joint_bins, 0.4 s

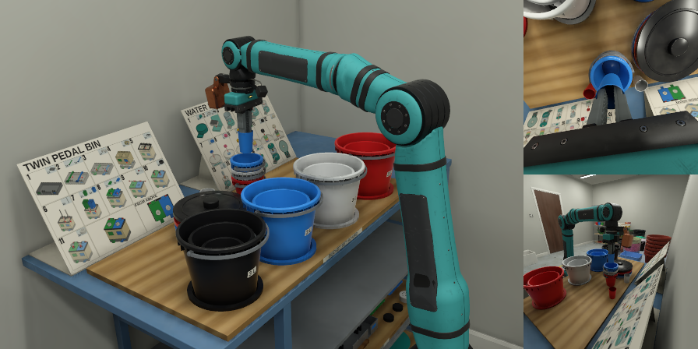R joints 12 6 82 0 92 -10, 706 -138 246, 0 -1 -100, 3 100 -1, 13. Camera -248 1043 722, 56 -74 -37, -80 -59 -4

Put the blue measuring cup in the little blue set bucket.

128 128 129 128 127 128 35
